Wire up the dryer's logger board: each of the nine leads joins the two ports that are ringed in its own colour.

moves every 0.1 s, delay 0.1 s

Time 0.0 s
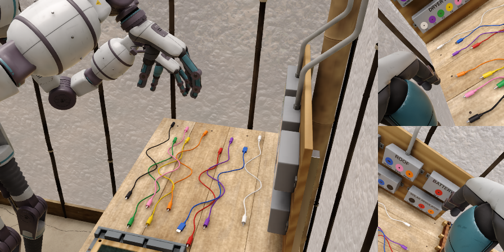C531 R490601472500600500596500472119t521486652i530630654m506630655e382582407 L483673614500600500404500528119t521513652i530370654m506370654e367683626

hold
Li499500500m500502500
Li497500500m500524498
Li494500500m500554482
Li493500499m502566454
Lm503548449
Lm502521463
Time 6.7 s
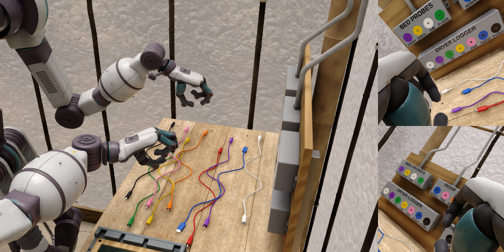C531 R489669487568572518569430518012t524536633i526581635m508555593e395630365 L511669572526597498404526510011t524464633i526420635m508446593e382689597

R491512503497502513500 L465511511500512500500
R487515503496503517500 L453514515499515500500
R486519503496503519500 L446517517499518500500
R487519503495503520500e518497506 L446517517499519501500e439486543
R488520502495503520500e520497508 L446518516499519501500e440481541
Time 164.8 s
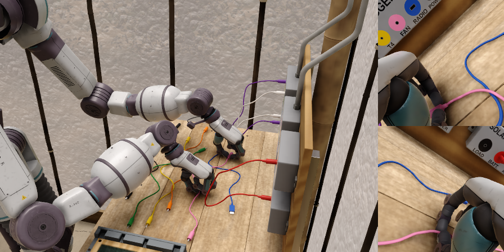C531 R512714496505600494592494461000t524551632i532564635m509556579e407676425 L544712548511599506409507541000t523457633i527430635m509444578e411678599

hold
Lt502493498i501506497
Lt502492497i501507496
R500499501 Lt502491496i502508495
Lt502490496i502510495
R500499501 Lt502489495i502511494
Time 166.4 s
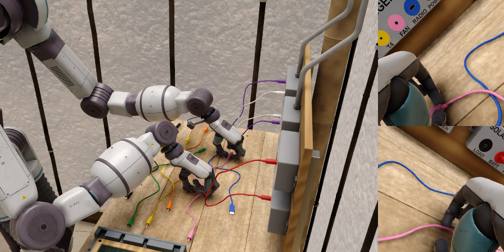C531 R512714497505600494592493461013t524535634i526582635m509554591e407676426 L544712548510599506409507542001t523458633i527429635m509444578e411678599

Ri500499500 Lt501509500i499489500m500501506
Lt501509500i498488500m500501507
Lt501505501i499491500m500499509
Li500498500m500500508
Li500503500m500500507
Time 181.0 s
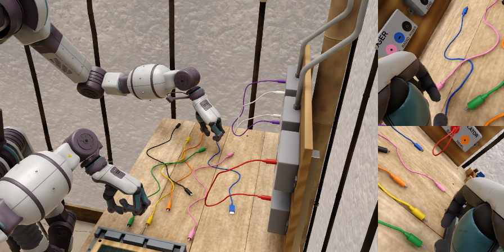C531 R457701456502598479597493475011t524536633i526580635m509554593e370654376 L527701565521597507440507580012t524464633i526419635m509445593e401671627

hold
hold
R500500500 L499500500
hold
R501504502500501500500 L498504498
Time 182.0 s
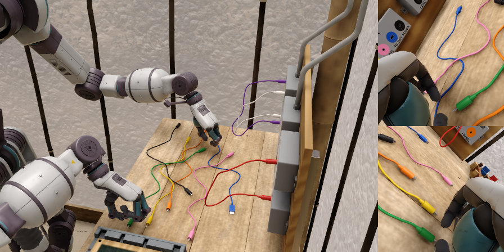C531 R458709459500598478596494474011t524536633i526580635m509554593e370659381 L523708562521598507441507581012t524464633i526419635m509445593e397673626

R501516504 L493515495
R501510506 L489511492
R501504506 L488504491
Rt501500501 L489503492e492506496
Ri499501501 L493503495t501497499i500504499m500500498
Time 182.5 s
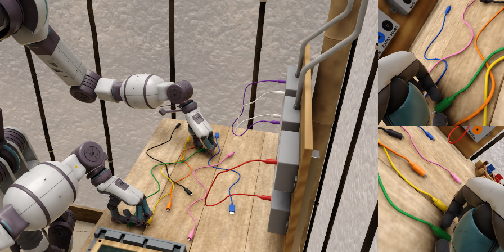C531 R458714462502598478596492473011t523536632i526580635m509554593e370661383 L519712559521597507441507581011t523464633i526419635m509445593e392675625

Rt502499502 L496503497t501494498i501507497m500501496
Lt502493498i501508497
Rt503499502 Li501505499m500500496
Rt503498502 Lt501505503i499494503m500500503
Lt501507504m500500503
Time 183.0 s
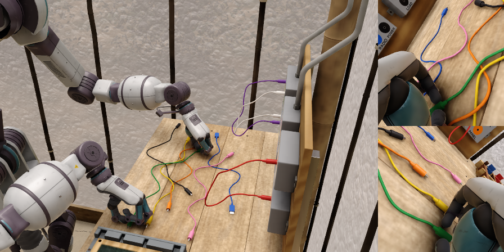C531 R458714462501598478596493473010t523537632i526581635m509554593e370661383 L517713558521598507441507581001t524458630i527427632m509446588e392676624

Rt502501501i500497500 Lt501502503i500500503m500500505
Rt501503501i500495500 L501503500t500498502i500503502
R501503500 L501505501t500497501
R501503500i500495501 L501505501t500495500i500504500
Rt501502501i500496501 Li500504500
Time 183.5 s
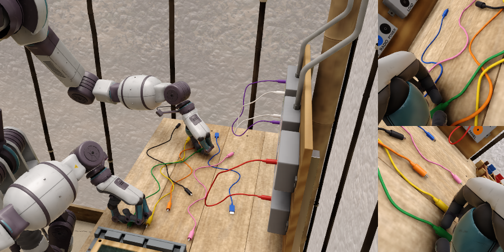C531 R458714462501598479596493473006t523539633i526577635m509554593e370661383 L517712558521598506441508581003t524459633i527425635m509446593e392676624

Rt501502500i500495500
R500503500t501503500i501495500 Lt501502501i500499501
Rt501503500i501495500 Lt501498499i500503499m500500498
R500502500496498502500t501504501 L500503501503500497500t501493497i501507497m500501496
R500501500490495503500t501500500i500499500 L500502501508500491500t502489495i502511495
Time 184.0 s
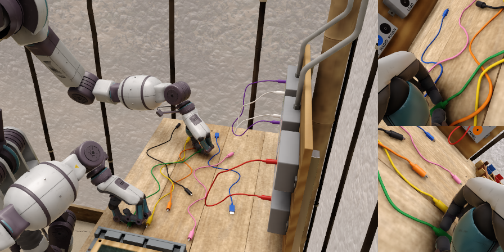C531 R458714462502598478596492473000t524542633i527571635m509554593e370662383 L517713558521598506441507581000t524456632i527427634m509446592e391676624

R500500501485492504500t501504498i501496498m500500497 L500501500511499486500i502510496m500500496
R500500501483491503500t501509495i501491495m500499496 L499501500513499483500m500500496
R500500501482491503500t501511495i502490495 L499501499513499482500m500500496
R501500501482491502500t501511495i502489495m500500496e519503510 L499502499513499482500m500500496
R501500501482492502500t501510496i502490496m500500496 L499502499513499483500m500500496
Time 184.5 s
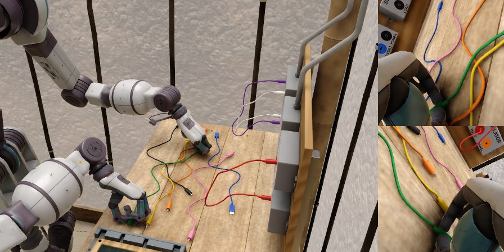C531 R458713461501589454599493488000t524543632i528570634m509553589e378664388 L518712558544587524442507581000t524455632i528428634m509447586e381680621

R500501501482492501500t501511496i501489495m500500496 L499503499514499483500
R500502501482491501500i502489494m500500496 L499503499514499482500m500500496
R500502501482491500500t502511495m500500496 L499504499513499482500
R500502501482491500500m500500496e514500506 L499501499511499485500
R499503501482491499500 L500495500507499491500m500498499
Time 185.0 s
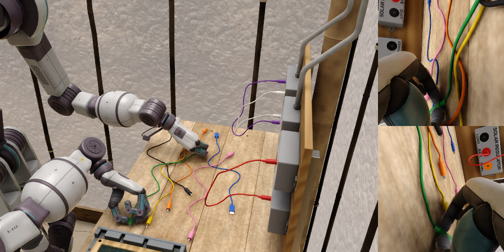C531 R459712461509571430600492505000t524544633i528570635m509554582e385665392 L518711559565564541442507581000t524455632i528428634m509446580e369686612

R500500500485493499500m500501498e501504506 L501488501502499499500
R499496499e492507505 L502482501496500506500t502492497m500498499
R499489499500498500500e490503499 L502479501492501510500t502494498i501507497
R500483499507499501500t502510496i501490495m500502498e492495490 L501480501491501512500t502495498i501506497
R500480499512499502500t501506498i500494497e493489485 L501484501493500510500t502493497i501507496
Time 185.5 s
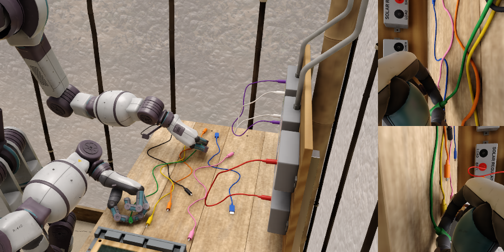C531 R459709461516560422599493515000t524544633i528570635m509555580e384666392 L518704559562568539442507581000t524455632i528428635m509444579e375683617

R501480498515499502500t501504499i500495498e494486482 L501491500496500506500t502492497i501508496
R499487499513499502500t501504498
R499494499 Lt501496499i501504498m500500499
Lt501497499
hold
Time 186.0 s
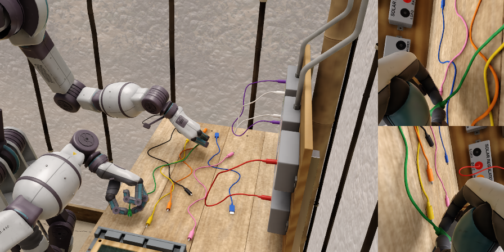C531 R459702461515574434599493515000t524543633i528570635m509556578e382662387 L518701559557574535441507581000t524456632i527428635m509444578e378682618

Li500504498
R500500500
hold
hold
R501494503500499500500 L500493498
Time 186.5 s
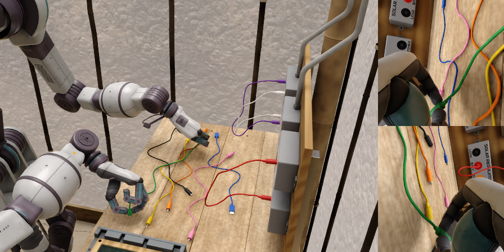C531 R459702461515574434599493515000t524543633i528570635m509556578e382662387 L518701559557574535441507581000t524456633i527428635m509444578e378682618

R505486506501498500500 L502486495501502501500
R517480514504493499500 L511479489504506504500t501495498m500500501
R529480521507488498500 L521479485508509507500t501496498e549486503
R539482525509484498500t501505498 L529482484511512509500e559482500
R542487525510482498500t502507497i501493496 L530489484511513510500t501494497i501506497
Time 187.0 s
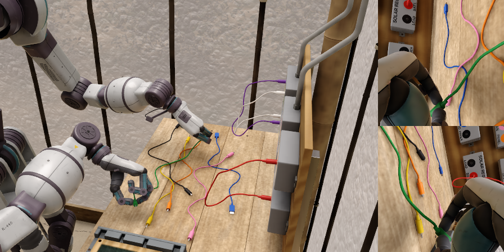C531 R467695468524577441596489525000t524543633i528570635m509556578e388660386 L523692554556574536449497586000t524456633i527428635m509444579e395677619

R542490524511482497500t501508497i501492496e516482488 L529492485511513511500t501493497i501507497
R541492525512481496500t502509496i502491495e515481487 L529492485511513510500t501492496i502508496
R541492525512481496500t502510495i502490494 L529491484511513510500t501491496i502509496
R542494525511481497500t502511495i502489494 L529493484511513510500t501490495i502510495
R543493524511481497500 L530493484511513510500
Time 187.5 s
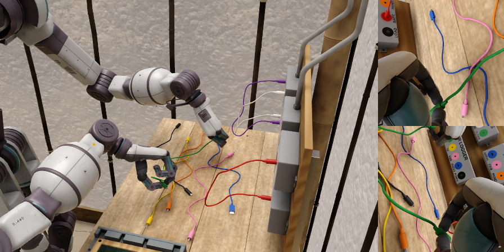C531 R489690481543583465584479551000t524543633i528570635m509556578e396652382 L538689546552576539472472592000t524455632i528429635m509444579e422666614

R543494524511481497500 L530493485511513510500t502489495i502511494
R543494525512480497500e519483495 L529494485511513510500
R543494525512480496500e523482498 L529493486511513510500
R543493525511481496500 L530493490511513510500
R542495526511481497500 L531493498510513510500
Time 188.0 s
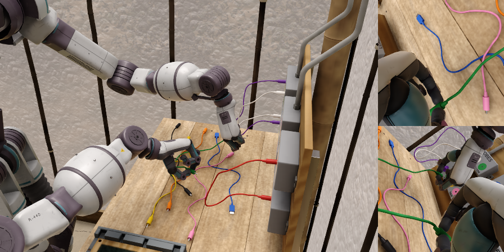C531 R511687495554584495562464569000t524543633i528570635m509556578e407645382 L552685539550575543499451587000t524455632i528429635m509444579e445651602

R543495527511480497500 L530494516508511508500
R543495526511480497500 L529496534506508506500
R541495525510482497500 L526498542
R539495524510483497500 L525499539501501501500
R531496518508487498500 L526500527t502490496i500510495
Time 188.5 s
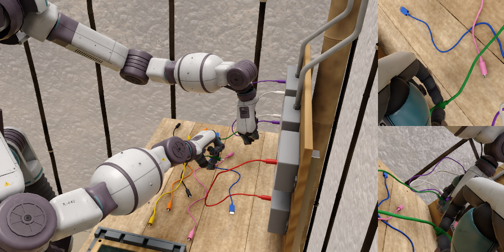C531 R532684509555580526537449578000t524543633i528570635m509556578e428631387 L567683550548576545517442580000t524455632i528429635m509444579e454639601

R522497510505491499500 L528500512t502492497i500508496
R510499505 L523499500t502491496i501509495
R504499500501498500500t502508497i501492495 L515499496t502489496i502511495
Rt502507498i501493496 L507500497t502488495
Rt501504499i500495498 Lt502491497i502508496
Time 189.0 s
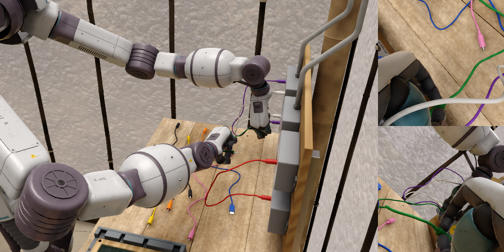C531 R539683514553577537527444578000t524543633i528570635m509556578e437622389 L578683555547576545517442580000t523455632i527429635m509444579e460634595

Lt502495498i501505497m500500499
Ri501495497
hold
Lt501495498
R500500500
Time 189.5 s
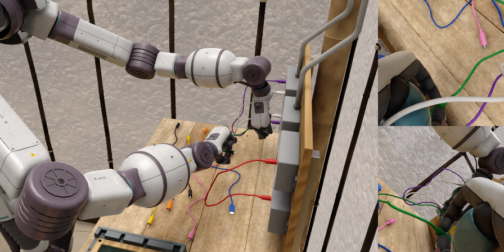C531 R539683514552577537527444578000t524543633i527570635m509556578e437622389 L578683555548575545517442580000t524455633i527428635m509444578e460634595

hold
L501500499501500502500
L503500498501499503500
L506500497501498505500
L507502498502498506500
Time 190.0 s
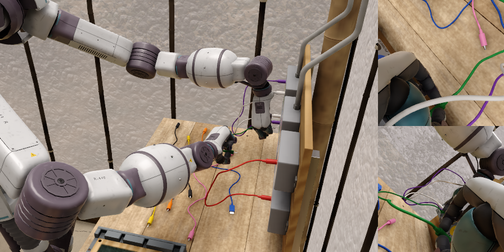C531 R539683514553577537527444578000t524543633i527570635m509556578e437622389 L579683554546576546517442579000t524455633i527428635m509444578e462631592

L507501497i501506497m500500501
L505500498t501493497i501507497
L503500499t501495498i501505498
L502499500500500500500
L502499500
